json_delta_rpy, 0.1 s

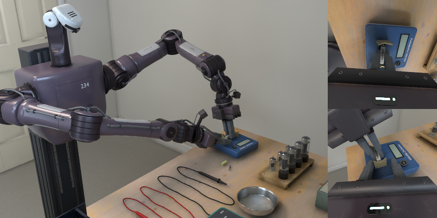R 500 402 45, 33 87 -37, 94 -35 0, 44. L 500 439 49, 27 -3 -96, 96 -11 28, 9. Camera 1240 -653 708, -66 65 -38, 71 70 -3

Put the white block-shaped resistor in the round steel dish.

{"right": {"position": {"x": -0.1, "y": 0.1, "z": 0.0}}, "left": {"position": {"x": 0.2, "y": 0.2, "z": 0.1}, "rotation": {"roll": 0.5, "pitch": 4.2, "yaw": -0.2}, "grip": 0.00}}
